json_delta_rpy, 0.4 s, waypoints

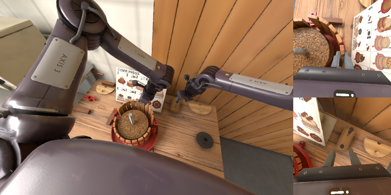R 559 -90 925, 29 13 -95, 49 -87 3, 40. L 444 161 949, 0 43 -91, 100 0 0, 12. Base. Camera 126 21 1472, 55 17 -81, 29 -96 0

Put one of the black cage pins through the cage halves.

{"right": {"position": {"x": 15.6, "y": 6.7, "z": -46.4}, "rotation": {"roll": 0.0, "pitch": 0.0, "yaw": 0.5}}, "left": {"position": {"x": -9.6, "y": -0.3, "z": -24.5}, "rotation": {"roll": 0.2, "pitch": 0.0, "yaw": -0.1}, "grip": 0.01}, "base": {"forward": -0.7, "left": 0.3, "turn_left": 0.0}}
